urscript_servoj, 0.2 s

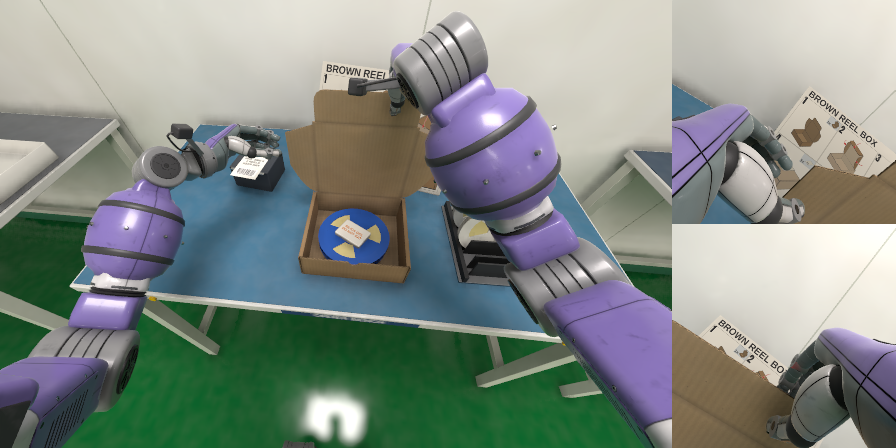R joints 72 13 -38 105 2 -87 40, 624 -47 325, 47 1 -88, 88 0 47, 18, tips 15 30 124, 21 63 126, 4 63 125, -13 64 121. L joints 40 26 0 94 67 -48 40, 609 195 221, 32 -88 -34, -94 -34 0, 32, tips 15 -24 124, 21 -70 125, 4 -70 125, -13 -71 122. Torso joints 472. Base. Camera 141 8 555, 62 7 -78, 11 -99 0
servoj([1.2650, 0.2248, -0.6608, 1.8371, 0.0344, -1.5131, 0.6932]) # right
rq_move(208) # right
set_thumb([0.015, 0.030, 0.124]) # right
set_index([0.021, 0.063, 0.126]) # right
set_middle([0.004, 0.063, 0.125]) # right
set_ring([-0.013, 0.064, 0.121]) # right
servoj([0.7013, 0.4535, 0.0070, 1.6346, 1.1615, -0.8446, 0.6906]) # left
rq_move(171) # left
set_thumb([0.015, -0.024, 0.124]) # left
set_index([0.021, -0.070, 0.125]) # left
set_middle([0.004, -0.070, 0.125]) # left
set_ring([-0.013, -0.071, 0.122]) # left
set_torso([0.472])
set_base([0.000, 0.000, 0.0000])

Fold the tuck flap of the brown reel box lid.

servoj([1.2635, 0.2248, -0.6612, 1.8348, 0.0335, -1.5096, 0.6934]) # right
rq_move(231) # right
set_thumb([0.015, 0.035, 0.124]) # right
set_index([0.021, 0.058, 0.125]) # right
set_middle([0.004, 0.058, 0.125]) # right
set_ring([-0.013, 0.059, 0.121]) # right
rq_move(170) # left
set_thumb([0.015, -0.023, 0.124]) # left
set_middle([0.004, -0.071, 0.125]) # left
set_ring([-0.013, -0.072, 0.122]) # left
